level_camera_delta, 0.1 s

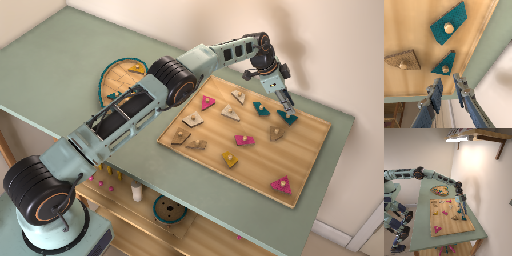R 360 905 900, 54 84 -4, 8 -1 100, 26. Base. Camera 974, 3 75 66, 100 -4 0

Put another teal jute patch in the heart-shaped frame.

R501505501500500500500 B500500500
